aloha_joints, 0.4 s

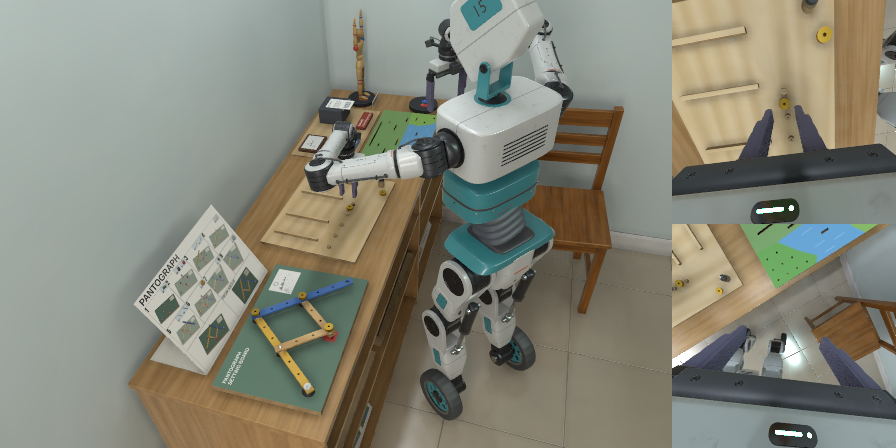R joints 109 37 -89 105 -72 98 -111, 417 -143 332, 0 0 -100, 0 -100 0, 128. L joints 71 51 -84 99 -103 84 -6, 460 260 91, -1 0 -100, -81 -58 0, 38. Torso joints 393. Base. Camera -918 1071 1344, 66 -36 -66, -53 -84 -8
[1.232, 0.887, -1.461, 1.731, -1.804, 1.459, -0.105, 0.29, 1.899, 0.652, -1.548, 1.835, -1.259, 1.714, -1.933, 1.00, 0.393, 0.000, 0.000, 0.000]

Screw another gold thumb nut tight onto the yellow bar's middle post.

[1.227, 0.886, -1.463, 1.728, -1.811, 1.449, -0.107, 0.29, 1.899, 0.653, -1.548, 1.835, -1.259, 1.714, -1.933, 1.00, 0.393, 0.000, 0.000, 0.000]
